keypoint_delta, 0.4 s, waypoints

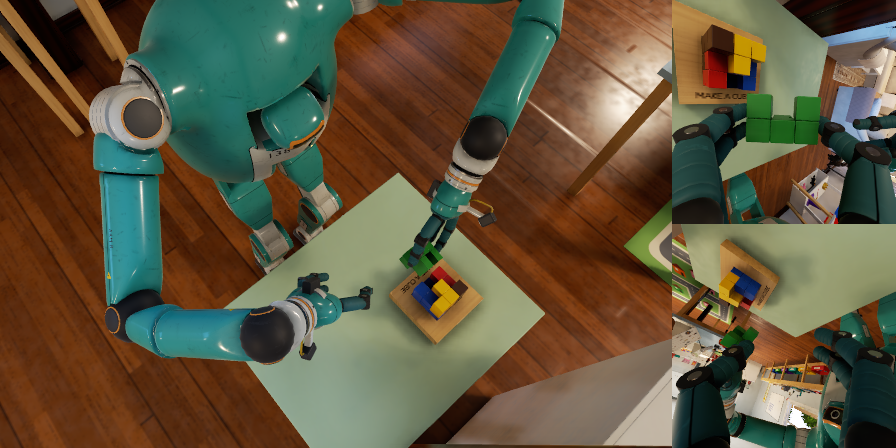R -5 822 247, 43 75 50, -90 33 28, 66, tips 0 -42 145, 12 41 146, -12 41 147. L 144 851 324, -36 74 -57, -51 -67 -55, 69, tips 0 42 146, 12 -44 147, -12 -44 146. Base. Camera 1798, -2 91 41, 100 2 0

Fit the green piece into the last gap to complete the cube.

R491486521472541470463546376t500500500i500500500m500500500 L482493471562571537572506534t500476496i500519498m500520498 B500500500
